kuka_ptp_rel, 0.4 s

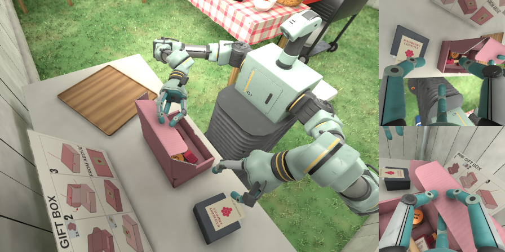R joints 85 41 -63 120 -144 61 -54, 573 -29 1014, 69 67 -26, 66 -74 -13, 19, tips 0 -17 147, 16 9 147, -14 9 147. L joints 110 45 -68 82 -114 124 -44, 537 229 1041, 23 -41 -88, 62 -63 46, 76, tips 0 46 146, 39 -23 146, -40 -23 146. Torso joints 151. Base. Camera 781 298 1534, -41 -43 -81, -81 58 10

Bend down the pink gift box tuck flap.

R: GRIP(6.6)
R: SET_thumb({thumb_x 0.0, thumb_y 7.8, thumb_z -3.3})
R: SET_index({index_x -9.9, index_y -6.6, index_z -5.2})
R: SET_middle({middle_x 7.3, middle_y -5.5, middle_z -4.2})
L: GRIP(76.2)
